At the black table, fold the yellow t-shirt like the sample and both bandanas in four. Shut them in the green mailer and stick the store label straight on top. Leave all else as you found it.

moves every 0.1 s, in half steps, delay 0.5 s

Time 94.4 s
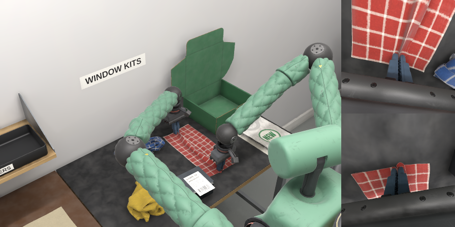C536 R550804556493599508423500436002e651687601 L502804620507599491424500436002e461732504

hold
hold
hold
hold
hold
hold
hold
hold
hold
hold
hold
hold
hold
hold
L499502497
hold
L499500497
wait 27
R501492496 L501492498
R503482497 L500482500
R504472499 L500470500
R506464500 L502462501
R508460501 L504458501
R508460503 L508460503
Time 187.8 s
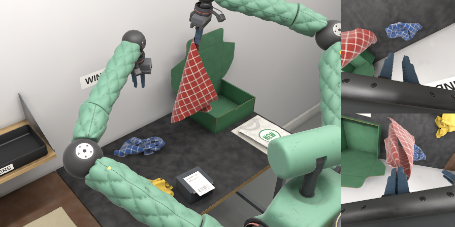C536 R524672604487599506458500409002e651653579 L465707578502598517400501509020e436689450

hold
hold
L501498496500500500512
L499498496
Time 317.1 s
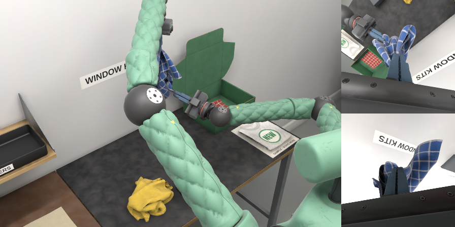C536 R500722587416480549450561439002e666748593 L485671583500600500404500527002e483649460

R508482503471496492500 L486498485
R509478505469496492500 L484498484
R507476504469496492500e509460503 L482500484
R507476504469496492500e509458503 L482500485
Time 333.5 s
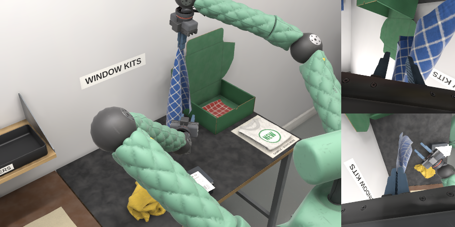C536 R507670591492599510564513424002e628664576 L515743574517514597402500517035e464650435

L499496496
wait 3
L503498505
L503498511
L506500521
L506500525502500501497
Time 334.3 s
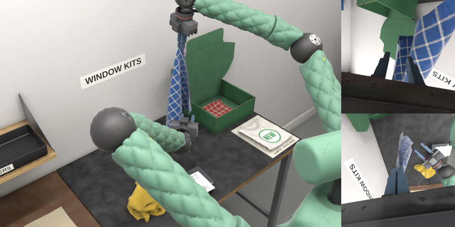C536 R507670591492599510564513424002e628664576 L514743574517514597402500517035e464650435

L508502528
L505502529
L508502528
L508500528
L506498521
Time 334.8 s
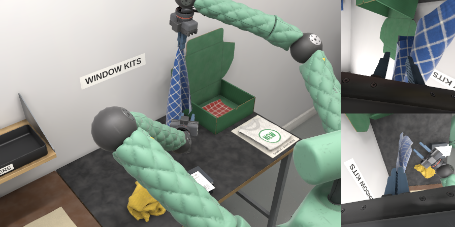C536 R507670591492599510564513424002e628664575 L515743578517514598402500517035e465651438

L503498516
L502498507500500500497
hold
hold
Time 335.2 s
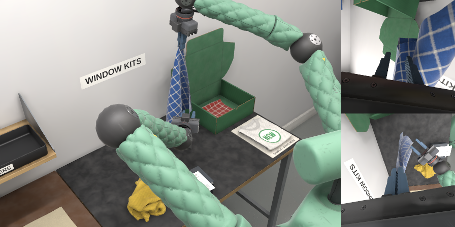C536 R507670591492599510564513424002e628664575 L517744585517514598402500517032e467653444

hold
hold
hold
L499498497500500500490
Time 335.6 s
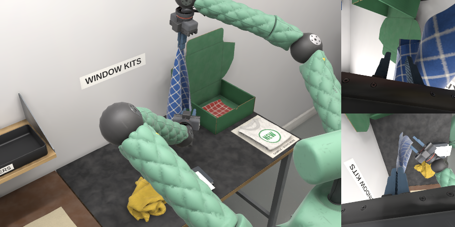C536 R507670591492599510564513424002e629664576 L517745587517514598402500517032e468654446

hold
hold
L501496496
L501496496500500500493
hold
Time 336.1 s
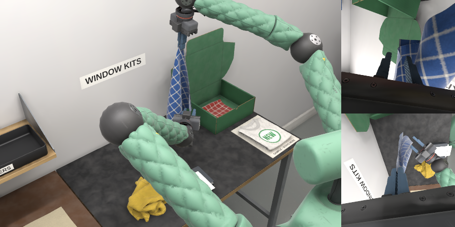C536 R507670591492599510564513424002e629664576 L517745587517514598402500517019e468654446

hold
hold
L501496498500500500497
hold
hold
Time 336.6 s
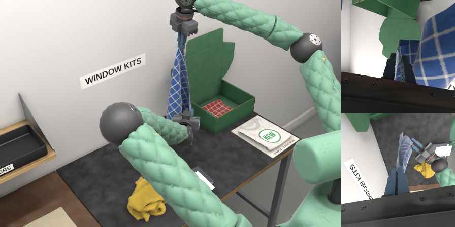C536 R507670591492599510564513424002e629664576 L517745587517514598402500517012e468654446

hold
hold
hold
L499496496502500501503
L499496496502500501503
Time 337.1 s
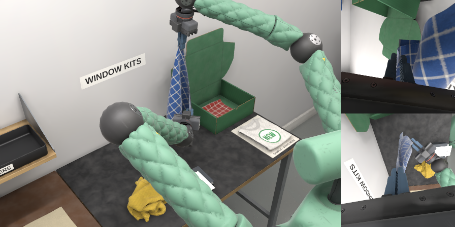C536 R507670591492599510564513424002e629664576 L517745587517514598402500517008e468654446

L501498496501500498497
hold
L501496498500500500500
hold
L501496498500500500495
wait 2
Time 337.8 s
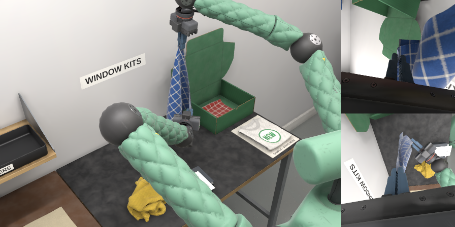C536 R507670591492599510564513424002e629664576 L517745587517514598402500517004e468654446

hold
hold
hold
R499498496e486502497 L490492491497502501500
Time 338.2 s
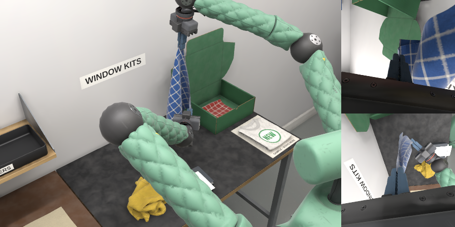C536 R507670591492599510564513424002e629664576 L517745587517514598402500517002e468654446

R501500496e491496495 L480488483491504503500
R502500494e494492494 L466482474485508506500
R504502495e495496496 L459478470481512506500
R503506497e494504500 L454474468479512506500
R503508499 L454476468477512505500
R503508499 L456476468477512507500
R505508497 L458476469479512508500
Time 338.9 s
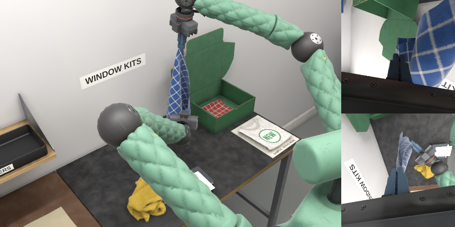C536 R508671591492599510564513424002e630662574 L512743584520521596402499521002e466652440

R505510497 L460474468479514506500
R507512498 L460474468479514506500
R506514496 L458474467479512506500
R505514497 L461474466479512508500
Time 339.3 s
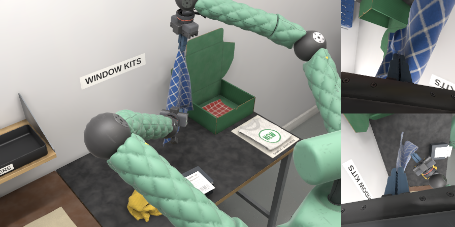C536 R508673591492599510564513424002e631662575 L503738578527537589405498530002e459651426

R507512498 L465474465478512510500
R507514498 L467472466479512512500e468550483
R509516499 L468472468480512515500e478538491
R509520499 L466472468480512516500e490520499
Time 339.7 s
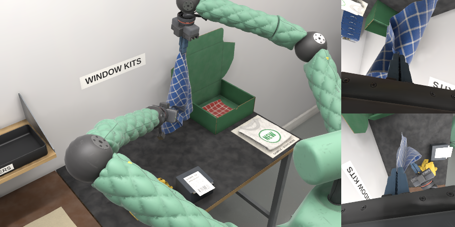C536 R509676591492599510564513424002e633663576 L495734573532550581407499537002e449660413

R509522499 L468472468480512516500e501502504
R509522497 L470470469480512516500e505492510
R509524497 L470470469478512516500e508488513
R509524497 L470470469477512518500
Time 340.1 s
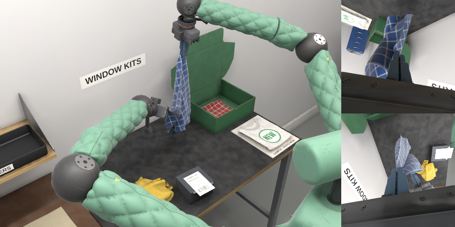C536 R510680591492599510564513424002e635665577 L487729566533564570411497545002e443666406

R509528499 L470470469479512518500
R509528499 L468470468480512516500
R509528497e499516508 L468472468480512516500e514484521
R510528495 L467470466479512518500e518480523
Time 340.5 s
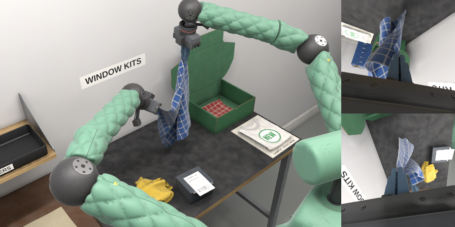C536 R511685591492599510564513424002e637667579 L479724559531577557416495553002e445663403

R512528496 L468468464479512518500e518478523
R511530497 L466470463479512518500e515484524
R509530497499500504500 L463468465481510519500e516480520
R509530497496500507500 L462470462484510522500
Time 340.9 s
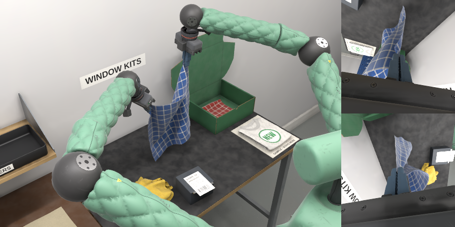C536 R513692590492599510564513424002e639670581 L471718553524588540422493562002e447659403

R509528497492500510500 L463470460486510523500e504494506
R512530496492500510500 L461468458488508523500e495508503
R510526495495500509500 L467476466491506520500
R508518496496500507500 L475482475493504515500
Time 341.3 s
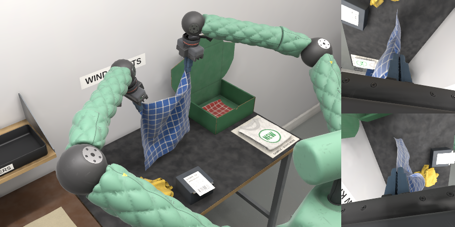C536 R514698590491599510564514424002e643673582 L465713546516595528428492569002e451653403

R503508497 L488488485495504509500
hold
hold
hold
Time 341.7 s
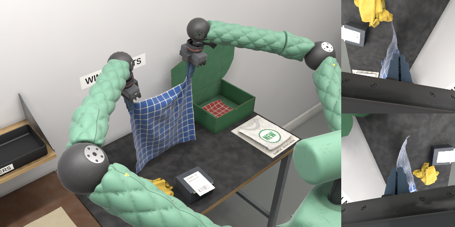C536 R516705590484599506563514423002e648679585 L457707539502598519433487573002e451651400

hold
hold
R501496496
hold
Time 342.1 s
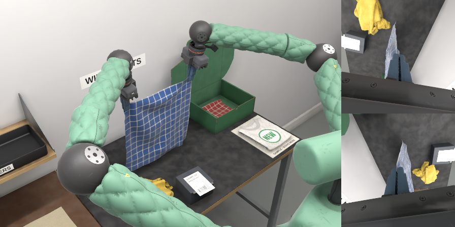C536 R516706590483598504562514423002e649680586 L455706537499599517435486575002e452650400

hold
hold
hold
hold
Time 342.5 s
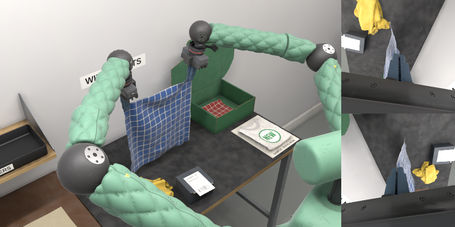C536 R516706589483598504562514423002e649680586 L455706537499599517435486575002e452650400

hold
hold
hold
hold
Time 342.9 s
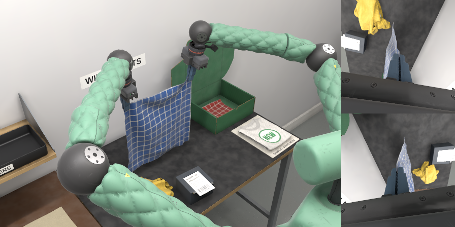C536 R516706589483598504562514423002e649680586 L455706537499599517435486575002e452650400

hold
hold
hold
hold
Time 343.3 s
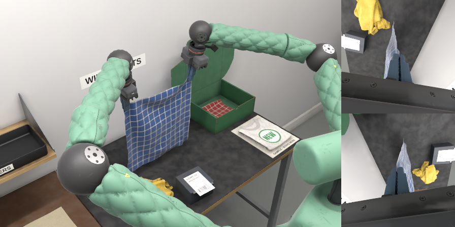C536 R516706589483598504562514423002e649680586 L455706537499599517435486575002e452650400

hold
hold
hold
hold
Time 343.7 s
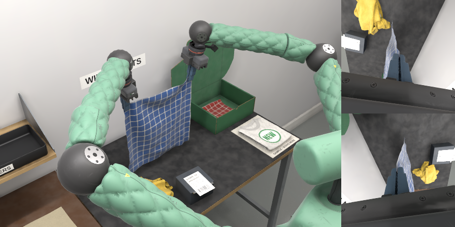C536 R516706589483598504562514423002e649680586 L455706537499599517435486575002e452650400

R501506498 L503506499
R503518499 L503518499
R503532499 L500532500
R504540501e493522508 L500538500e489520520
R504540501e493520508 L500540500e491518520
R502534501e489520507 L499534502e492518523
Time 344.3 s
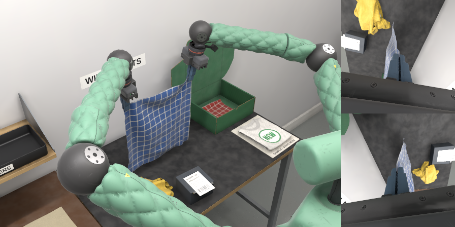C536 R516706589483598504562515423002e649680586 L455706537499599517435486575002e452651400

R497528503 L496526505e491520527
R493524508 L491522510e492520531
R486518516 L484518518e494518536
R480516523 L480518523
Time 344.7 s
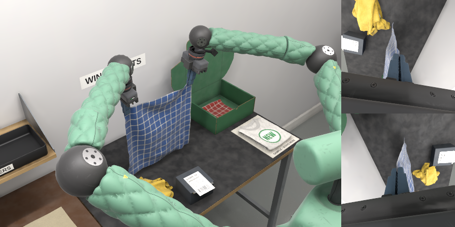C536 R516714590483598505562514423002e651683587 L455714538499599517435486575002e450653401

R476516528 L479516527
R475518530 L476518528502500501500
R474520527 L476522528e495524547
R474524527 L473524529e498524552
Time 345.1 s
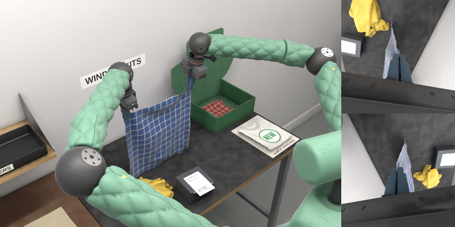C536 R515720591483598504562514423002e649686588 L453720539499599517435486575002e449655403

R473530531 L473528531e496528556
R471534537 L470534534e495534559
R468538538 L467536537
R466540539e448526499 L465540541
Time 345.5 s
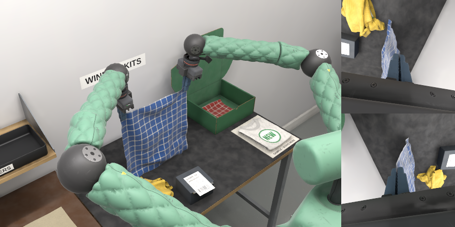C536 R509725598483598504563514423002e644689588 L448725546499598517435486575002e449659409

R463542542e444528498 L463544542
R463542541e437532498 L463544541
R465546541e442536498 L466544539
R466546539 L466544539
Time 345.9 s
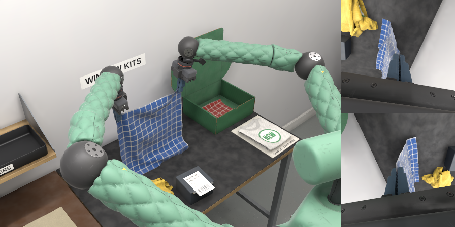C536 R504731605483598504563514423002e638692589 L442731553499598517435486575002e448663417

R468546538 L466546539
R469548536 L469548536e505554569
R471546530 L473544531e506548563
R477544526 L476542528
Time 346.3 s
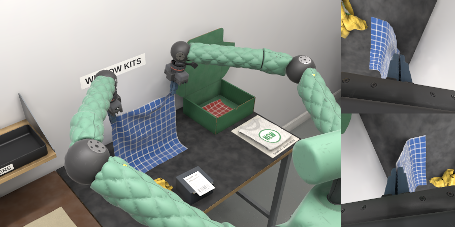C536 R496741614483598504563514423002e630697589 L434741562499598517435486575002e448670427

R482540522 L480542521
R486542516 L484542516
R493536508e466530495 L493536508
R497534501e472524495 L499534502
